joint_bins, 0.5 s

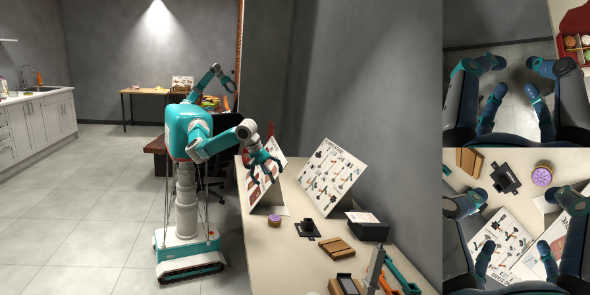R joints -40 79 80 64 -98 98 53, 170 -832 246, 45 -16 -88, 18 98 -8, 84, tips 0 -49 123, 49 0 123, 0 49 123, -49 0 123. L joints 86 83 -24 111 -79 93 -13, 432 291 438, 64 -30 -71, 16 -85 50, 35, tips 0 24 123, 24 0 123, 0 -24 123, -24 0 123. Torso joints 387. Base. Camera -332 -1709 700, 30 90 -32, 95 -31 3

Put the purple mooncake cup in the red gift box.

129 131 102 115 114 115 172 172 128 128 128 128 128 128 128 128 128 128 128 128 128 128 128 128 128 128 128 71 128 128 128 128 128 128 128 128 128 128 128 128 128 128 128 128
